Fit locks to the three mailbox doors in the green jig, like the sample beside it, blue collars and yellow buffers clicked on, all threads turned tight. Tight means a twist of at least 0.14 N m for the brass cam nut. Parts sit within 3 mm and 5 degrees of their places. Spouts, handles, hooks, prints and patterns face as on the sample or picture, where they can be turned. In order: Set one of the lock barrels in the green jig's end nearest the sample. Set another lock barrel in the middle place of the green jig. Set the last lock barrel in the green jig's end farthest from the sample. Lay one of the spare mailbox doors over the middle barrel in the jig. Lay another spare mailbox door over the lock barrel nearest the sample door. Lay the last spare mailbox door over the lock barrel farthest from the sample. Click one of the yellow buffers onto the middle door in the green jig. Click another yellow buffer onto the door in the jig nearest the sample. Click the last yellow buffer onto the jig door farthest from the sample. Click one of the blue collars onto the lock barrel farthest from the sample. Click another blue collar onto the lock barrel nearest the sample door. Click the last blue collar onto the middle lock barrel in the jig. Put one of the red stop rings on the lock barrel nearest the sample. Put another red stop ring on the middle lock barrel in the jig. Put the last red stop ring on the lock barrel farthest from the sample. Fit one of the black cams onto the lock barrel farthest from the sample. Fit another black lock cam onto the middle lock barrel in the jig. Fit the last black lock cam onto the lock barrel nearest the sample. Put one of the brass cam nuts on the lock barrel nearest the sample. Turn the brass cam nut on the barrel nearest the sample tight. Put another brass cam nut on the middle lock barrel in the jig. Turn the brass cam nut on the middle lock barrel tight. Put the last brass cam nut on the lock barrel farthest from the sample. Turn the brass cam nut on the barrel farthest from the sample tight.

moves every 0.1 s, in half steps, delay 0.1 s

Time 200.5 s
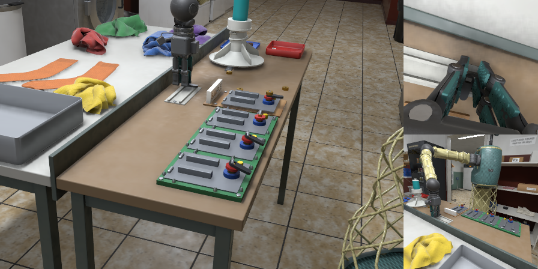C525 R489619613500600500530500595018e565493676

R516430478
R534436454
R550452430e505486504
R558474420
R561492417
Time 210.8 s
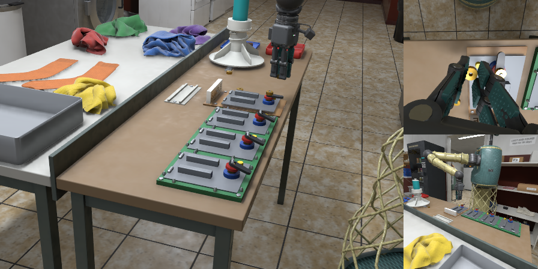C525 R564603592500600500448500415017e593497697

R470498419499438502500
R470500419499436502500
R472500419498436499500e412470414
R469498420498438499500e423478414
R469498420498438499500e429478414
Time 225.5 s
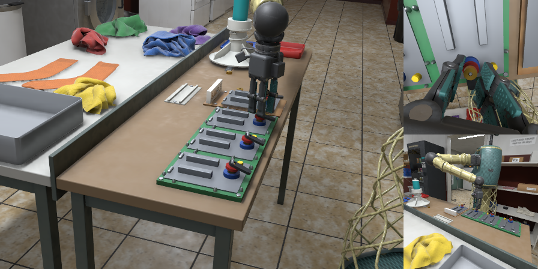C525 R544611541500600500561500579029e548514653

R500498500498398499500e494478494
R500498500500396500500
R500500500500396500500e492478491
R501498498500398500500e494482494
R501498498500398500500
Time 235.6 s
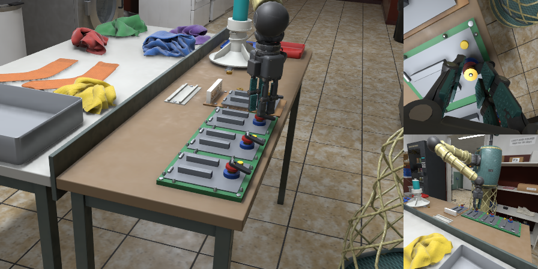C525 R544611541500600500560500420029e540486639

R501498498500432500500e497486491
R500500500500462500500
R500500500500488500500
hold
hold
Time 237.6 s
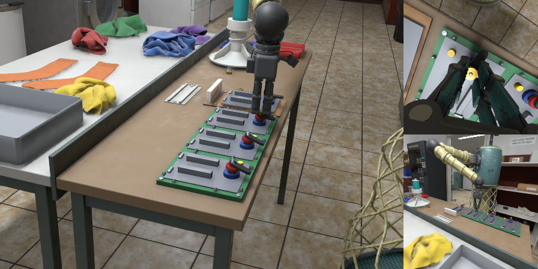C525 R544611541500600500480500402017e541492643

R500500500502604501500e505524510
R500500500502604501500e505524510
R502500501502602501500
R502500501500602500500e508524513
R500500500500604500500
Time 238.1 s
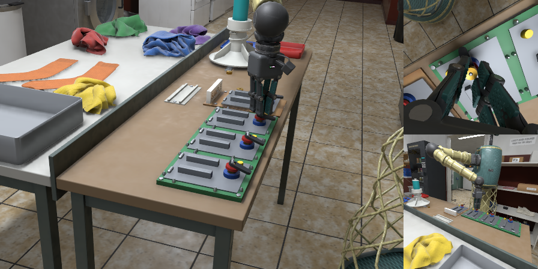C525 R544611541500600500407500463017e543498646

R500500500501604498500e507524511
R501500498503602499500
R503500499502604501500e506522508
R502500501502604501500
R500500500500602500500e508522513
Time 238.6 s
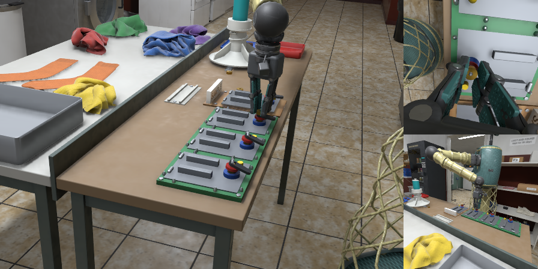C525 R544612541500600500418499557017e545504649

R500500500501602498500
R500500500500604500500e509524511
R503500499502604501500
R503500499500602500500e508522509
R500500500501602498500
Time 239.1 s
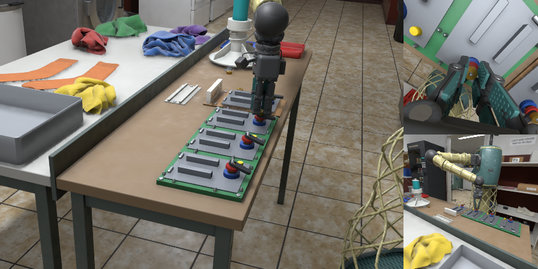C525 R544612541499600500502500600017e547510652

R500500500501604498500e508520509
R501500498500602500500e510526509
R503500499500588500500
R503500499500574500500
R501500498500546500500
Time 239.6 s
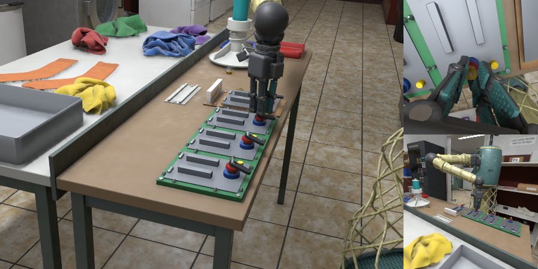C525 R544612541500600500581500558017e549516654

hold
hold
R501500498500500500512
hold
hold
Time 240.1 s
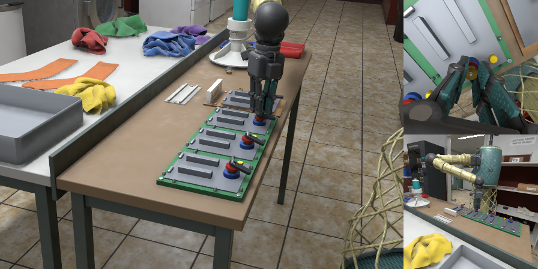C525 R544612541499600500592500540021e549516654

hold
R502498501500498500500
R502500501500478500500e501500503
R500500500500450500500
R500500500500426500500e496488499
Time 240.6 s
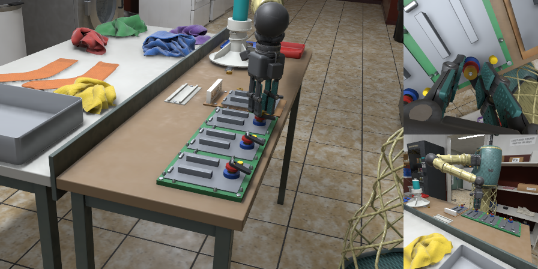C525 R544612541500600500586500551029e549516654

R501498498500408500500
R501498498500398500500e494484494
R500498500500396500500
R502500501501396498500e492480491
R500500500501398498500
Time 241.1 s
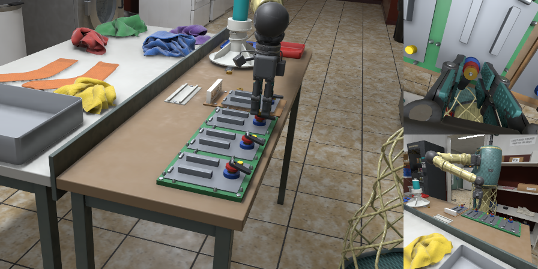C525 R544612541500600500513500599029e547511653

R498500499500398500500e494482494
R501500498498396499500
R503498499498396499500e494480492
R500498500500398500500
R500500500500398500500e492478487
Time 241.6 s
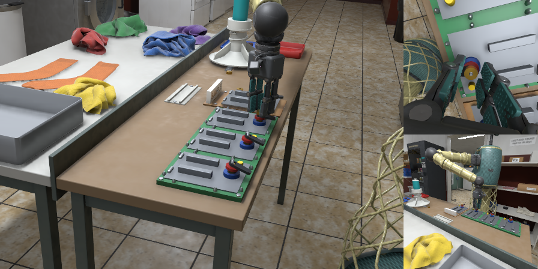C525 R544612541500600500425500566029e545506650

R501500498500396500500e494482494
R502498501500396500500
R500498500500398500500e493478489
R501500498498398499500
R500500500498398499500e496480488
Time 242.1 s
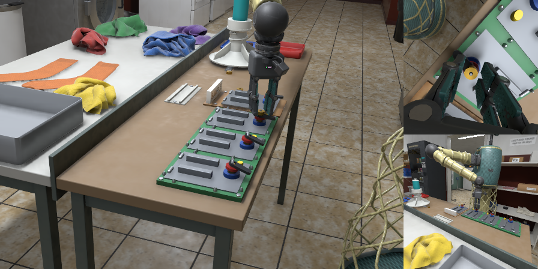C525 R544612541500600500403500474029e543500647

R500498500499396502500
R502500501500398500500e494480487
R501498498500398500500
R501500498500396500500e494478487
R500500500500396500500
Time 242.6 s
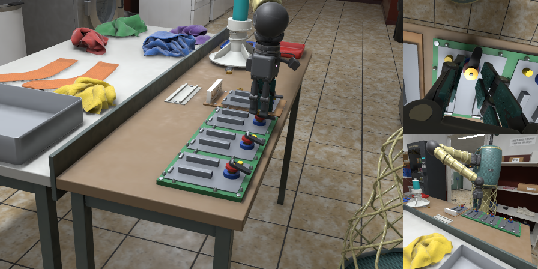C525 R544612541500600500468500405029e541493644

R500500500500398500500e495478490
R500498500500396500500
R502500501500396500500e494474485
R501498498498398499500e496476486
R500498500500408500500e496480486
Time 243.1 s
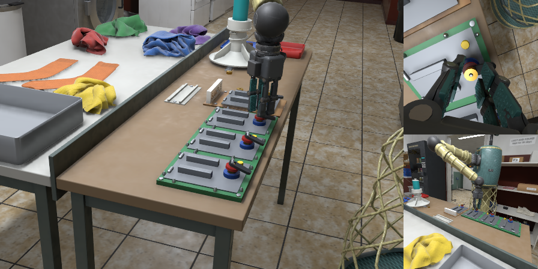C525 R544612541500600500561500421029e540487639

R500500500500422500500
R500500500501450498500
R501498498500480500500
R501500498500496500500
R500500500
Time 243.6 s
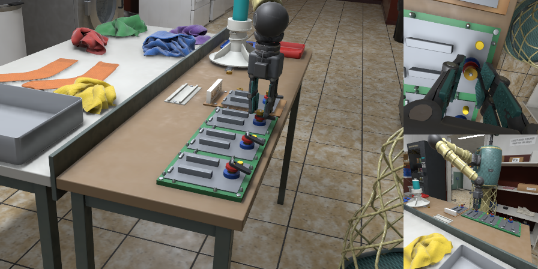C525 R544612541500600500591500459029e539482636

R500500500500500500471
hold
hold
hold
hold
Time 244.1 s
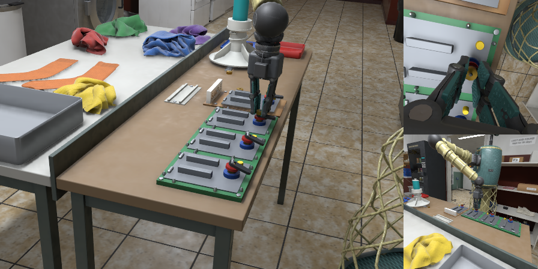C525 R544612541500600500591500459017e539482636

R502498501500516500500e503510505
R502498501500542500500
R502498501500568500500e504520512
R500498500501588498500e505522516
R500500500501598498500e506528515
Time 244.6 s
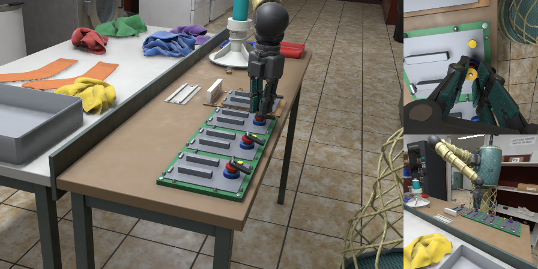C525 R544612541500600500569500428017e539485638

R501500498502602501500e505524518
R500498500502602501500e506524515
R500500500500602500500e507524517
R500500500502602501500e506524519
R500498500502602501500
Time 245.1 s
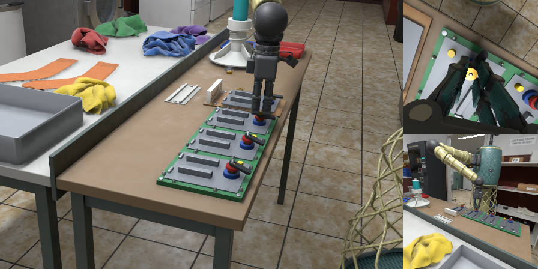C525 R544612541500600500480500402017e541491643

R500498500502602501500e506520515
R500498500502602501500e506524513
R500500500502602501500
R500500500502602501500
R500498500502602501500
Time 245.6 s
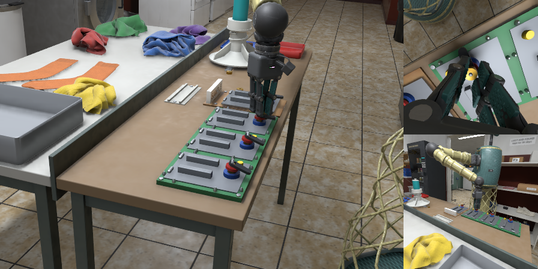C525 R544612541500600500408500461017e543497646

R500498500502602501500
R500500500500602500500e513538519
R500500500500602500500e515546524
R502500501500602500500
R501500498502602501500e506522508
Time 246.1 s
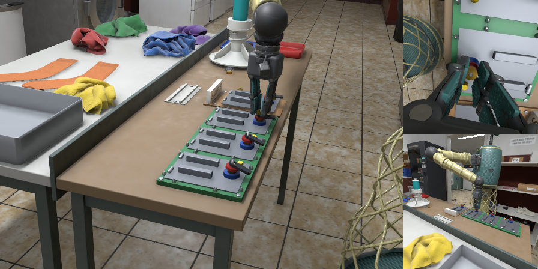C525 R544612541500600499416501554017e545504649

R501500498502602501500
R500498500502602501500e506522506
R502500501500602500500
R500500500500604500500e509522511
R501500498500594500500
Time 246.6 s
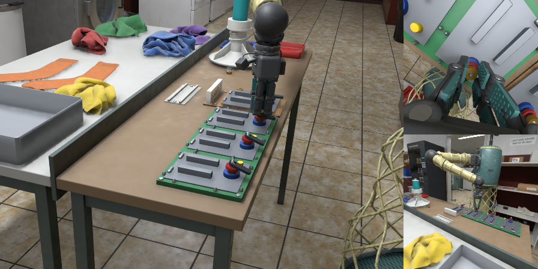C525 R544612541500600500496500600018e546509652

R501500498500578500500e506518506
R501500498500550500500
R501500498500524500500
hold
hold
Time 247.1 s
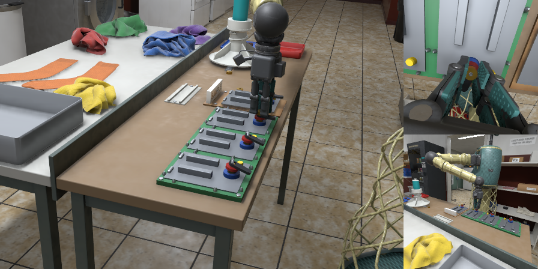C525 R544612541500600500542500591017e548513653

R501500498500492500500
R501500498500480500500
R501500498500478500500
R501500498500478500500
hold
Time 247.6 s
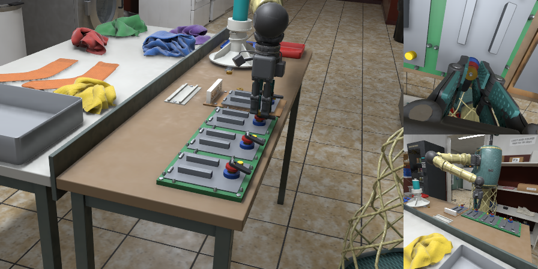C525 R544612541500600500530500596017e547512652

R503500499500496500500
R502500501
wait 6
R500500500500500500511
hold
hold
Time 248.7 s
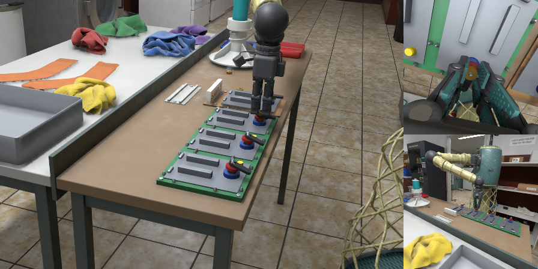C525 R544612541500600500526500597017e547511652

hold
hold
hold
hold
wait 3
R502500501500500500507
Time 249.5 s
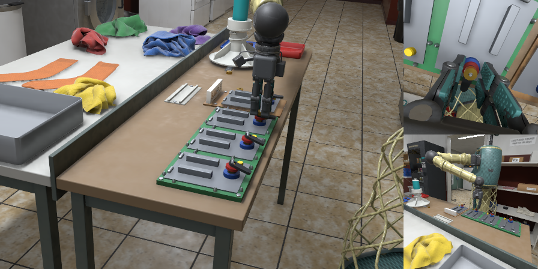C525 R544612541500600500526500597028e547511652

hold
hold
hold
R501492498e503502505
R500480500e504496508
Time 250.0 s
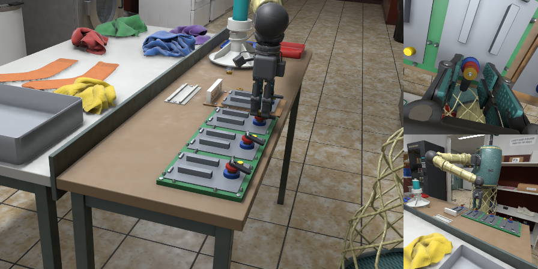C525 R544612541500600500526500597035e547511652

R498472518500490500500e513482525
R494466551500470500500e533472555
R492472582500452500500e552472574
R491486598500440500500e566476589
R488496606500434500500e574480589
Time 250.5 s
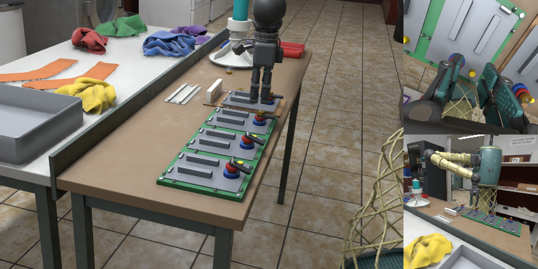C525 R543605551500600500505500600035e554507663

R488498606500432500500e578480584
R490498606500432500500e583486580
R490498606502432501500
R489500610502432501500
R490500608500432500500
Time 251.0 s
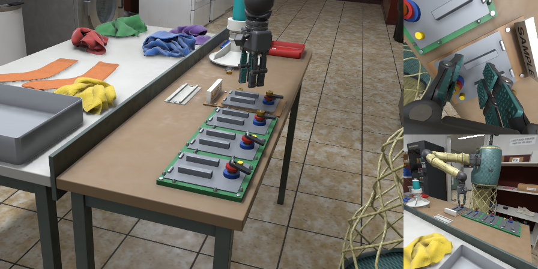C525 R540604581500600499445500583035e576502686

R489502604500434500500
R491508598502436501500
R492514584502444501500
R495524561502458501500
R496528539502474501500
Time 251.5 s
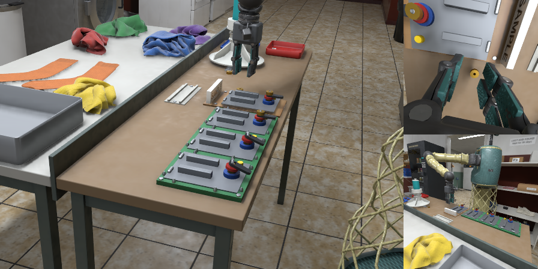C525 R538606608500600499407500537035e599501701

R498524518502488501500
R500514506
R502506501500500500500
R501500498
hold
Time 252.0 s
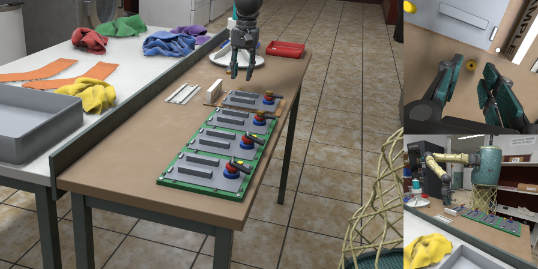C525 R537612614500600500403500526035e601502702

R499498496
R499506497
R498518499
R499532502
R500544500
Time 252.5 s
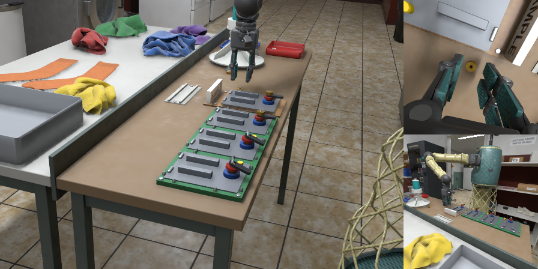C525 R537614614500600500403500526035e600502701

R500542500
R500530500e490512492
R500514500
hold
hold
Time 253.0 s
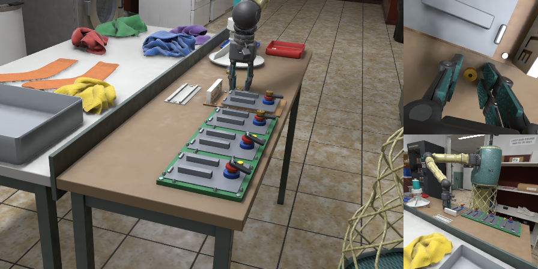C525 R537623615500600500403500526035e596504699

hold
R501500498
R503500499500500500464
hold
hold
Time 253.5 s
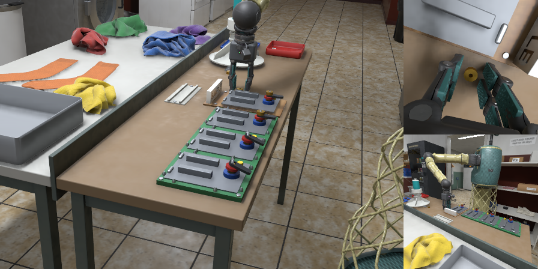C525 R537623615500600500403500526031e596504699

hold
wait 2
R500492500
R500480500
R499462496500492500500
R500438487500480500500
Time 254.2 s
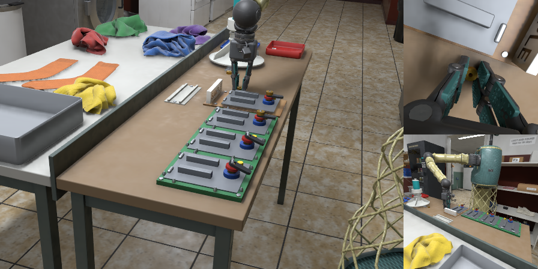C525 R537621615500600500403500526018e597504700

R501428471500464500500
R498432449500448500500
R497448425501438498500
R496470410501436498500
R496488404500436500500
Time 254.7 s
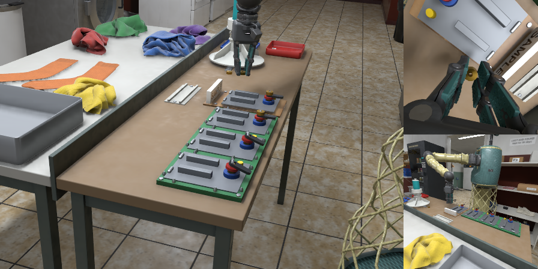C525 R536605604500600500401500488018e594501698

R498496405500436500500e418498443
R498498405500436500500
R498500403498436499500
R496500402498436499500
R497500400497436501500e423496426
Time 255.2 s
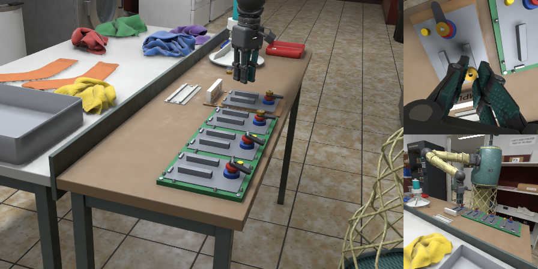C525 R535603578500600501427501432018e571499682

R499498401497438501500e427498421
R498498405500438500500e430496418
R498500405500436500500e433498415
R498502403498436499500e440500413
R498498403498438499500e445496412
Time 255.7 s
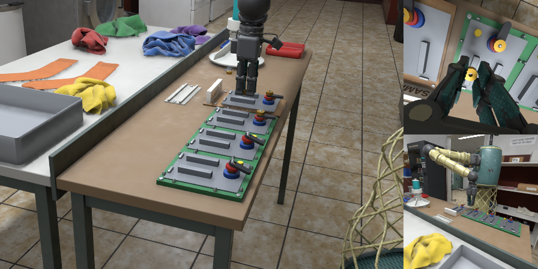C525 R534603551500600501479501402018e551498659

R496498404497438501500e448492407
R495498406497436501500e454496409
R498498405500436500500e458498408
R499500407500438500500e463500408
R498504411498442499500e469500414
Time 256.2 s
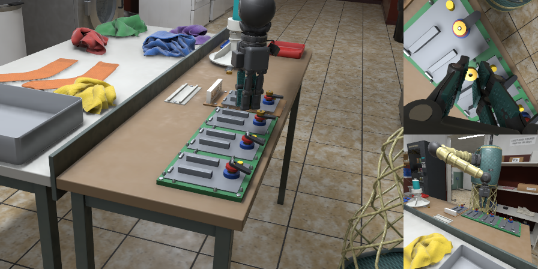C525 R533603524500600501539500408018e536497633

R496504421498452499500e476502427
R499510439497466501500
R500514456499480502500
R499516477499490502500
R501510490
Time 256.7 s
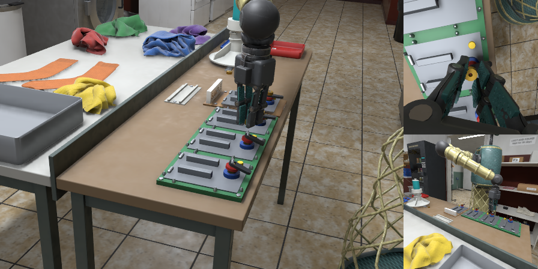C525 R533605505500600500571500430018e530498613

R501504498
hold
hold
hold
R501506503
R501512504
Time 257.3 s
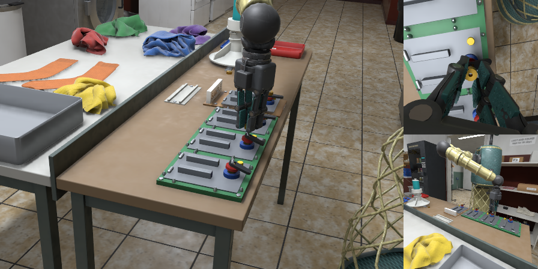C525 R533607504500600500572500431018e530498612

R499516502
R500514500e500512500
R501512498e500512500
R500510500e500508500
Re500504500
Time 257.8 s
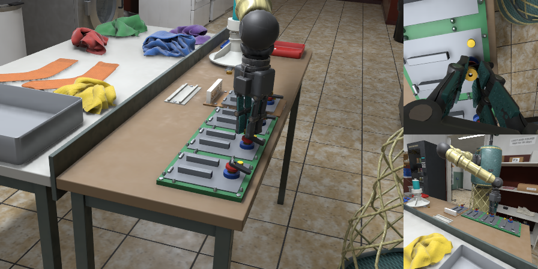C525 R533611504500600500572500431018e530501612

hold
hold
hold
R501500498500526500500
R501502498500554500500e501512503
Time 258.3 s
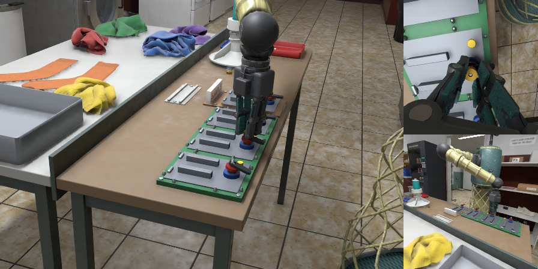C525 R532611504500600500572500431018e530501612

R501502498500578500500
R500502500500594500500e503516511
R501502498500600500500e503524509
R501502498500602500500
R501502498500602500500e503520509
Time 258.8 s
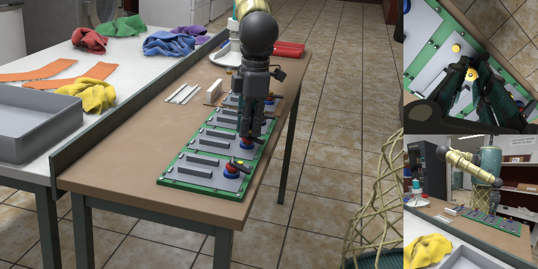C525 R532611504500600500506500400018e530505613

R501502498500602500500
R503502499500602500500e504522508
R501502498500602500500e504522512
R501502498500602500500e504522512
R500502500500602500500e504518508
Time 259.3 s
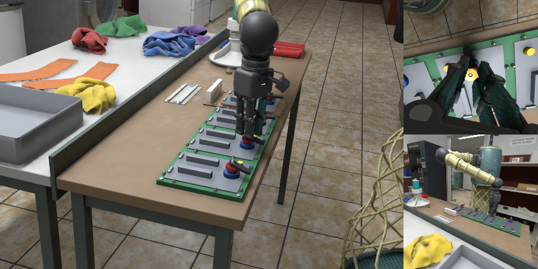C525 R533611504500600500421500439018e531510615

R501502498500602500500e504520508
R501502498500602500500e504522506
R501502498500602500500e506526508
R501502498500604500500
R501502498500602500500e504520506
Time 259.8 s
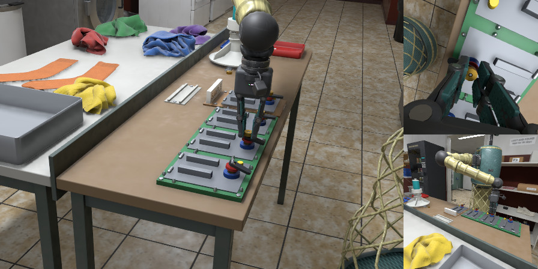C525 R532611504500600500405500531017e532515617

R501502498500602500500e506524508
R501502498500602500500e506526506
R501502498500602500500e507526511
R501502498500602500500
R501502498498602499500e508524509
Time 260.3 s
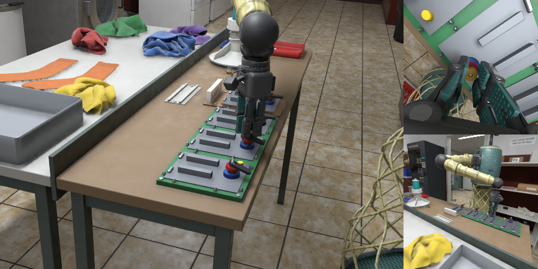C525 R532611504500600501472499596017e534521619

R501502498498602499500e509528511
R501502498500602500500e508528507
R501502496500602500500e507526504
R501502496500600500500e507524504
R501502498500584500500
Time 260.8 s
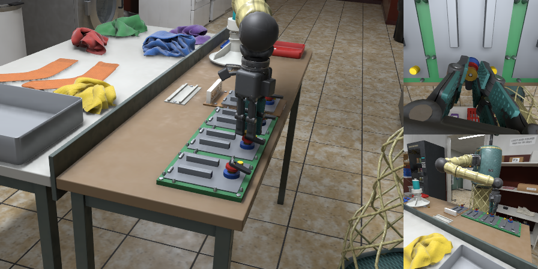C525 R532612504500600501564499577017e536527621

R501502496498564499500e507520504
R501502496498536499500
hold
hold
R501502496500500500511
